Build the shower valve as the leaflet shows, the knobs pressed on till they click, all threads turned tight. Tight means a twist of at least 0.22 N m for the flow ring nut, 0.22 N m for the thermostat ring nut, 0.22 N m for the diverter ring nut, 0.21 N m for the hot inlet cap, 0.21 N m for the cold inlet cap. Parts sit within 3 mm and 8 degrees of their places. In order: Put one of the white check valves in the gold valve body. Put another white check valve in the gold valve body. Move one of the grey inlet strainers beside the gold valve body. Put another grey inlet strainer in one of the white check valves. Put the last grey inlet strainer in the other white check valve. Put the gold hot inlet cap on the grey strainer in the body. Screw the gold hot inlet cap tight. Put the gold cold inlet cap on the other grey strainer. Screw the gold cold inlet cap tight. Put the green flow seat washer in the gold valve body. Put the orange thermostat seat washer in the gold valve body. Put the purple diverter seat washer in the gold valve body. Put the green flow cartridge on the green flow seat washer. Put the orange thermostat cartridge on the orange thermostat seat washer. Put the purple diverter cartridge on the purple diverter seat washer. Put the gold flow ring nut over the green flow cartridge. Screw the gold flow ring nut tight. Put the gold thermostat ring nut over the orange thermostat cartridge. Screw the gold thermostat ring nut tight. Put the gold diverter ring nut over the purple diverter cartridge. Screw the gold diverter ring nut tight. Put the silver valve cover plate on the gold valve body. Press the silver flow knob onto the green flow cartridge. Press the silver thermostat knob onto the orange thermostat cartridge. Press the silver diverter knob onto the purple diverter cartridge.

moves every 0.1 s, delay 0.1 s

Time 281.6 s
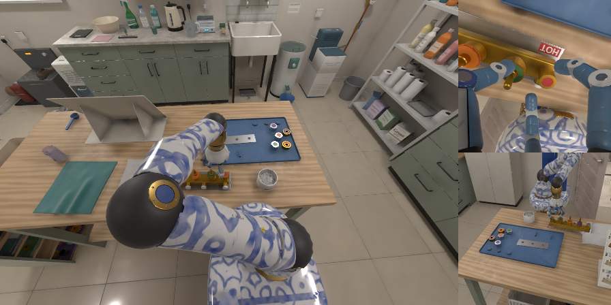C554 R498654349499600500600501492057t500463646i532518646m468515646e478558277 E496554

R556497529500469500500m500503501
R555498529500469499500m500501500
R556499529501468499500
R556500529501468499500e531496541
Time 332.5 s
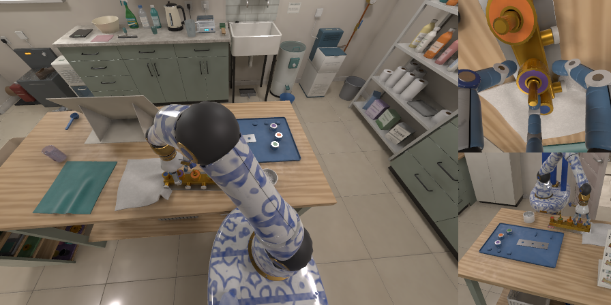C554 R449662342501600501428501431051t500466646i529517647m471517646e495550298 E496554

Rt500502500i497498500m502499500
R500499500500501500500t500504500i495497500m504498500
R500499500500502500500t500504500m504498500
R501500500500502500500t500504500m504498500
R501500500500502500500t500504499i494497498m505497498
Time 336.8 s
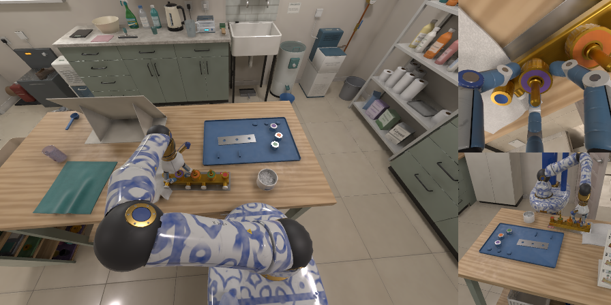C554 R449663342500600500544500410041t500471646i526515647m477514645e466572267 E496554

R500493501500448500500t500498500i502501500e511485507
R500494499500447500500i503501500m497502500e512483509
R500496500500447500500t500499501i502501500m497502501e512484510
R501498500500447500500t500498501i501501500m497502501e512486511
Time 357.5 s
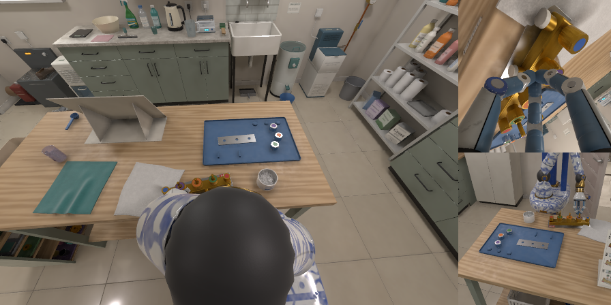C554 R455660316487584552479446581000t500494647i506505647m493504647e503541259 E496554

hold
Re502498509
Re503497515
Rm505497497e503497515
R500502501
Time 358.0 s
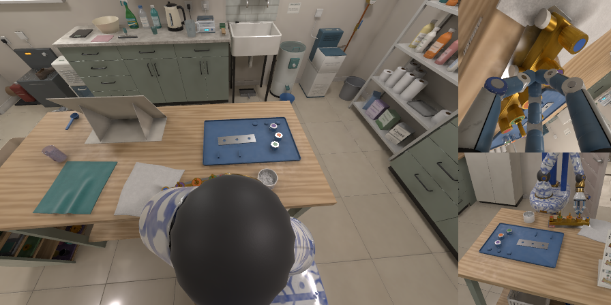C554 R455660316487584553479446581000t500494647i506505647m493504647e504540262 E496554

R500506503e493503504
R500512504e487507499
R500519504500501501500e479512492
R500522503e476514489
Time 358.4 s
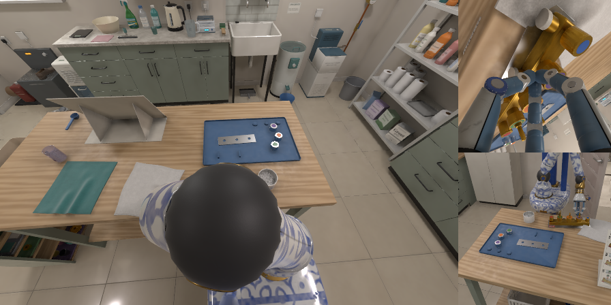C554 R455664318487584553479446581000t500494647i506505647m493505647e498543262 E496554

R500518501t500503498e480513489
R500512500i495498497e486510491
R501508500e491507493
R500505502e494505496
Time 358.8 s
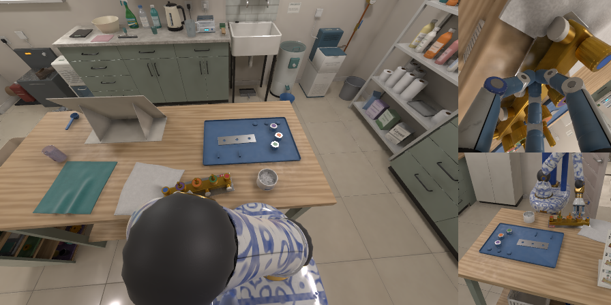C554 R455671318487584553480446582000t500493647i506505647m493504647e492547259 E496554

R498502507e495503501
R497500510m505498498e496502504
R498500510e497502504
R497500511
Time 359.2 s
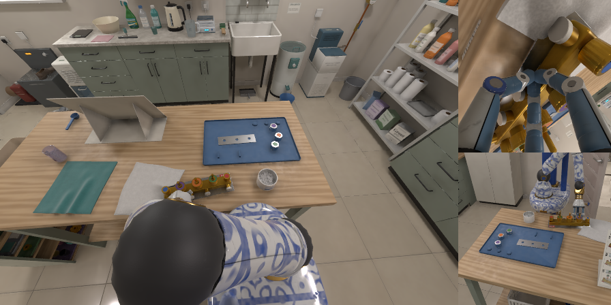C554 R454673321487584553480446582000t500492647i507503646m493502646e489548260 E496554

R496500514501502500500m504500498
R496500516501505500500m504501498
R496501518500507500500t500505497
R496500519500507500500t500504497i495501498
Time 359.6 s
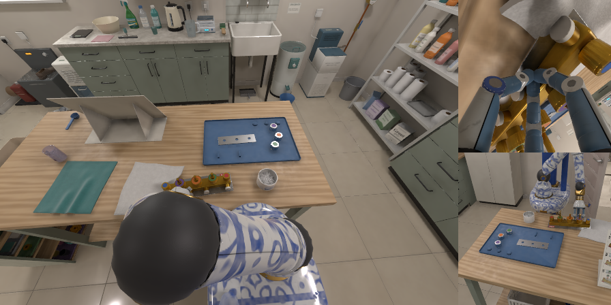C554 R453672324488584553483445582000t500492647i507502646m494501646e488549262 E496554

R497500520500507500500m503502499
R498500518500507500500
R499500515500506500500
R500500511500504500500t500504498
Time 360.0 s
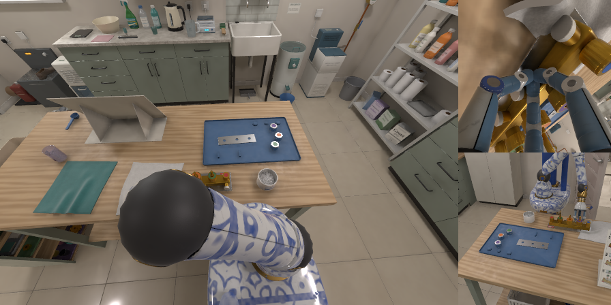C554 R452672331494584554492446584000t500491646i507502646m494501645e486550270 E496554

Rm502503500
R501500502
R502500494
R503500490
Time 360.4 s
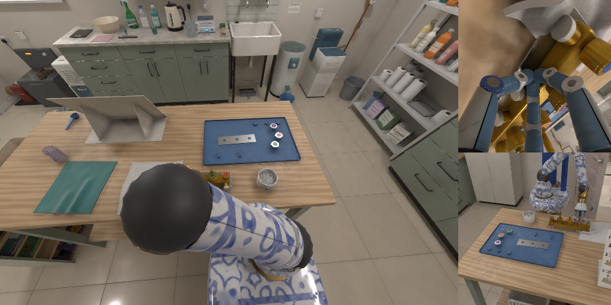C554 R451672332495584554494446584000t500491646i507502646m494502645e486550271 E496554

R501500492
Rt500495501i502502501m497503501
Rt500499501i499501501m500501501
Rt500499500
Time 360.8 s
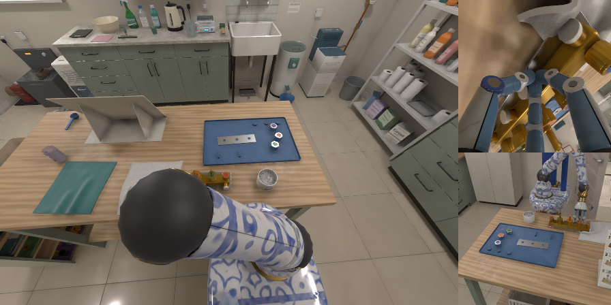C554 R452673329496584554494446584001t500492646i507505647m493505646e486550268 E496554

R501498500t500492500i507505500m492505501
R501493500t500487500i512507499m486508500
R500487500499498499500t500484500i515509499m482510499
R500481501495493495500t500484500i516509500m483509500
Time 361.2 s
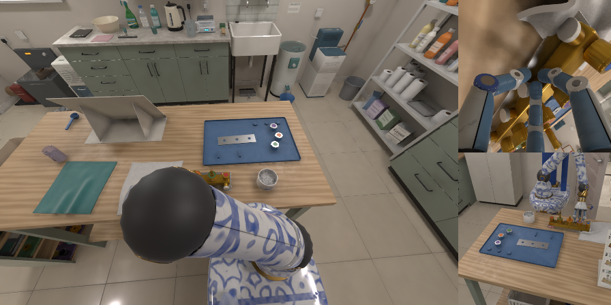C554 R452671329496584554494446584016t500483646i512509647m487509647e488549269 E496554

R500474502491487491500t500486500i514507500m487507500
R500466504487481489500m493504500
R499461505484477489500m497501500
R499460508483475489500t500499500
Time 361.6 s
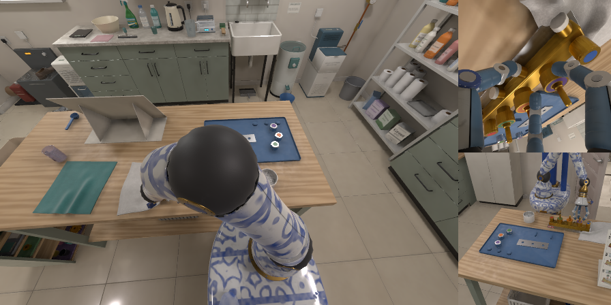C554 R452660329497590543472458586053t500466646i529518647m470519647e501541280 E496554

R497465514483474491500i501500500
R495478524483474493500
R495493528484475494500i500499500m500499500
R497509521486479496500t500501500
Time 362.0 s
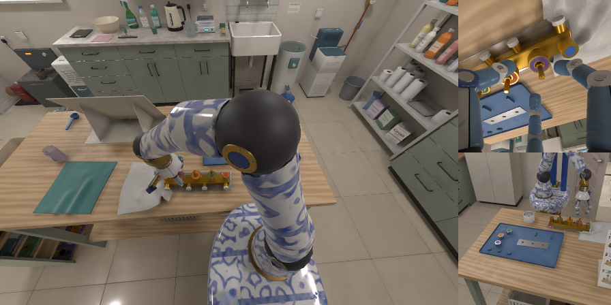C554 R451646337498599515432488573055t500464646i531518647m469519647e510541294 E496554

R499517510489485498500
R500515504493489500500
R500510502496493500500
R500504500
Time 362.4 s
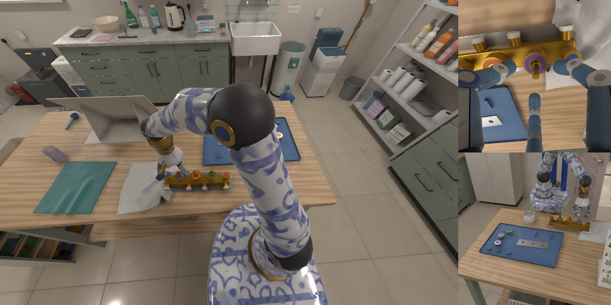C554 R450651341500600501418499558054t500465646i531518647m469518647e507545302 E496554

hold
hold
R500500500
R500502500
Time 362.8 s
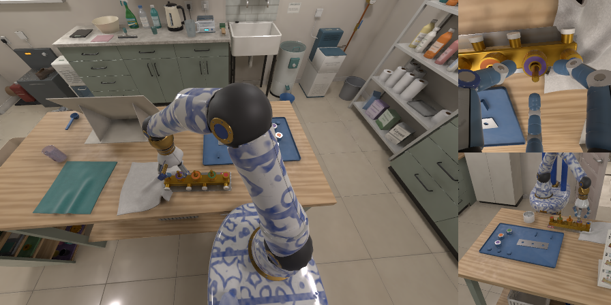C554 R450652341500600500417500556054t500465646i531518647m469518647e507546303 E496554

R500507501
R501513501
R501518501
R500518501
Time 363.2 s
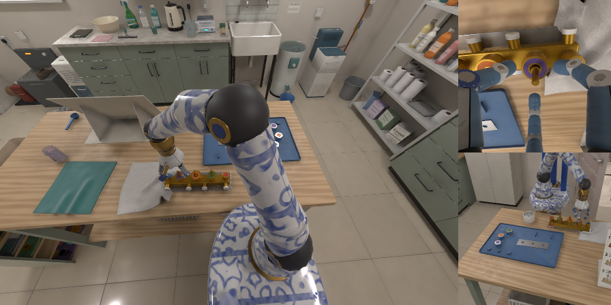C554 R450657341500600500417500556054t500465646i531518647m469518647e505548305 E496554

R500514500
R500510500
R500506500
R500504500
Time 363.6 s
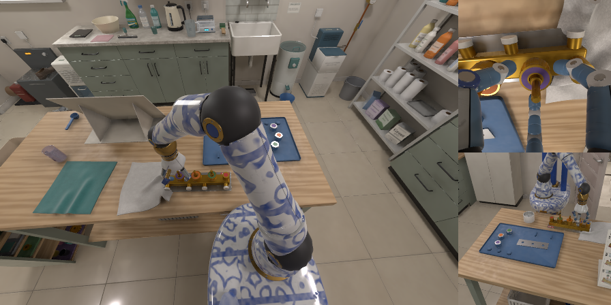C554 R450663341500600500417500556054t500465646i531518647m469518647e503549306 E496554

hold
hold
hold
Rt500504500i496498500m504498500
R501500500500501500500t500505500i496497500
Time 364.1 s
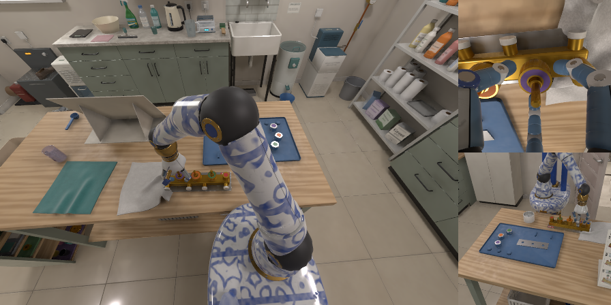C554 R450663341500600500417500556053t500466646i530517647m470517647e503550307 E496554

R501500500500502500500t500505500i496497500m504497500
Rt500505500i496497500m504497500
R500500500500501500500t500503500i496498499m504498499
R500500500500502500500t500513495i482490492m517490492
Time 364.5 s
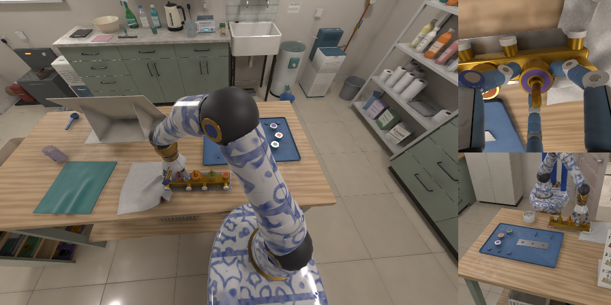C554 R450663341500600500418500558042t500472647i526515647m475514647e503550306 E496554

Rt500522489i471484483m527484484
R500499500500501500500t500523488i470483482m526485484
R500499500500503500500t500521490i472484484m524487486
R500499500500505500500i472484484m525487486
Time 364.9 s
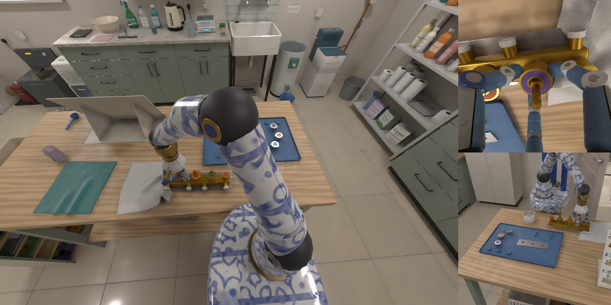C554 R450664341500600500420500560036t500475645i524513646m479512645e503550306 E496554

R500498501500506500500t500521490i471484483m525486485
R500498500500506500500
R500499500500505500500
Ri469486483m523484486
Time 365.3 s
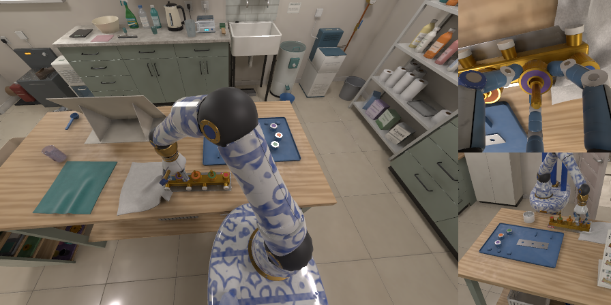C554 R450664341500600500425500566036t500475645i525512646m480513644e503550306 E496554

hold
Ri469487484m522484487
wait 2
R500499500500512500500t500520491i469488484m521484487
R500499500500522500500
R500499500500516500500i469490484m520482487
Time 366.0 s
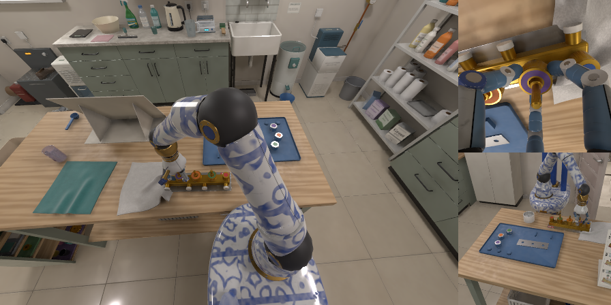C554 R450664341500600499434500575036t500475645i526510646m481515644e502549305 E496554

Ri468493485m519480487
Rt500519491i468495485m517479487
Ri468496485
Rt500514494i476493490m515487492
Rt500505498i491499498m505494498
R500499501500500500500t500499500i501500500m500501500
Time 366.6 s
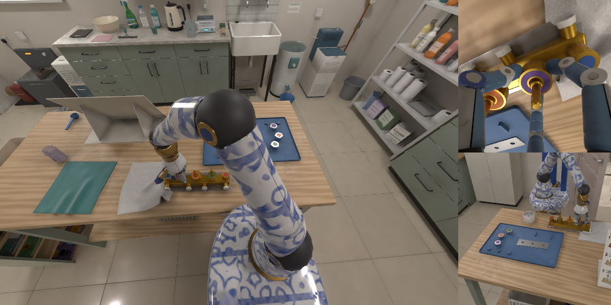C554 R450664341500600500440500580036t500474645i527508646m481516645e501549305 E496554

R500499501500499500500t500499500i501501500m499501500
R500498500500499500500t500499500m498501500
R500495500t500499500i501502500m498501500
R500490500t500497500i502502500m497502500
